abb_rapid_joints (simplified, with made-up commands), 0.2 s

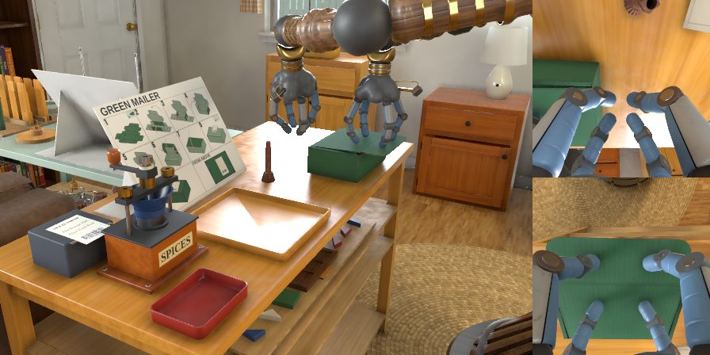R joints 32 73 -98 109 72 -88 34, 590 -36 107, 0 0 -100, 72 70 0, 90, tips 0 -56 179, 55 1 179, 0 54 179, -55 0 179. L joints 29 78 -93 78 87 -72 -85, 794 57 131, 3 -25 -97, 69 71 -16, 30, tips 0 25 178, 25 1 179, 0 -25 179, -24 0 178. Torso joints 350. Base. Camera 165 1340 537, 46 -81 -37, -87 -50 0
T_ROB_R: MoveAbsJ [32.1,73.3,-97.6,109.2,71.6,-88.3,34.3], v10, fine, tool0;
T_ROB_R: g_MoveTo 90.3;
T_ROB_R: Set_thumb [0.0,-55.5,179.5];
T_ROB_R: Set_index [54.8,0.6,179.2];
T_ROB_R: Set_middle [0.1,54.3,178.7];
T_ROB_R: Set_ring [-54.9,-0.1,179.3];
T_ROB_L: MoveAbsJ [28.8,78.1,-93.1,77.7,87.1,-72.2,-85.2], v10, fine, tool0;
T_ROB_L: g_MoveTo 29.7;
T_ROB_L: Set_thumb [0.0,24.6,178.5];
T_ROB_L: Set_index [24.6,0.5,178.7];
T_ROB_L: Set_middle [0.2,-24.7,178.7];
T_ROB_L: Set_ring [-24.3,0.4,178.4];
Set_torso [350.4];
Set_base [0.0,0.0,0.0];

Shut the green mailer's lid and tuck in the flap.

T_ROB_R: MoveAbsJ [32.2,72.7,-98.7,109.3,70.2,-87.5,34.6], v50, fine, tool0;
T_ROB_R: Set_thumb [0.0,-54.8,178.9];
T_ROB_R: Set_index [54.7,-0.3,179.4];
T_ROB_R: Set_middle [0.0,54.6,179.4];
T_ROB_R: Set_ring [-54.7,-0.1,179.4];
T_ROB_L: MoveAbsJ [22.7,76.3,-92.2,69.0,88.7,-71.5,-95.0], v300, fine, tool0;
T_ROB_L: g_MoveTo 29.6;
T_ROB_L: Set_thumb [0.0,24.5,178.0];
T_ROB_L: Set_index [24.0,1.2,178.5];
T_ROB_L: Set_middle [0.3,-25.0,178.9];
T_ROB_L: Set_ring [-24.6,0.3,178.5];
Set_base [-0.1,0.0,0.0];
